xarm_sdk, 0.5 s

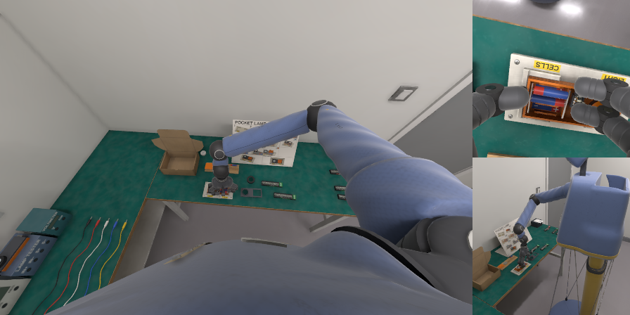R 504 36 43, 0 3 -100, 3 100 3, 44, tips 0 -34 159, 15 32 160, -15 33 160. Base. Head -5 55. Camera 129 -10 934, 57 -5 -82, -9 -100 0
arm.set_servo_cartesian([503.8, 35.8, 42.9, 178.5, -0.3, 178.4])
arm.set_gripper_position(247)
arm.move_thumb(0.0, -34.2, 159.1)
arm.move_index(15.2, 32.5, 159.9)
arm.move_middle(-15.2, 32.5, 160.2)
base.move(0.0, 0.0, 0.0)
head.move(-5.0, 55.0)

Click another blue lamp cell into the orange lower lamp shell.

arm.set_servo_cartesian([503.8, 35.9, 32.9, 178.5, 0.1, 178.9])
arm.move_thumb(0.0, -33.9, 159.1)
arm.move_index(15.2, 32.6, 159.9)
arm.move_middle(-15.2, 32.8, 160.5)
